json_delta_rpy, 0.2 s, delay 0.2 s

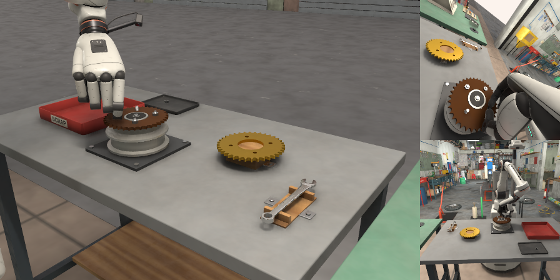R 524 40 82, 0 1 -100, -48 -88 -1, 0, tips 24 51 154, 26 80 156, 9 62 98, -14 57 88, -30 57 79. Base. Camera 18 -751 409, 66 64 -39, 69 -73 -1

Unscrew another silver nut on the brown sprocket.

{"arm": {"position": {"x": 0.9, "y": -1.0, "z": 0.3}, "rotation": {"roll": -0.1, "pitch": -0.2, "yaw": 23.5}, "middle": {"middle_x": 0.1, "middle_y": 0.0, "middle_z": -2.4}, "ring": {"ring_x": 0.2, "ring_y": 0.5, "ring_z": -2.4}, "little": {"little_x": 0.2, "little_y": 0.1, "little_z": -1.1}}}
